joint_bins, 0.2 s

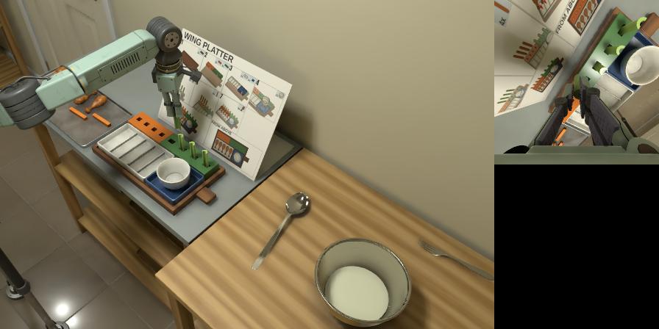R joints 79 115 -92 68 -66 97 47, 666 -409 150, 0 0 -100, -84 -54 0, 9. Torso joints 603. Base. Camera 28 -1244 1035, 51 45 -74, 66 -75 0

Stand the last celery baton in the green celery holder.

138 123 140 140 121 132 185 14 128 128 128 128
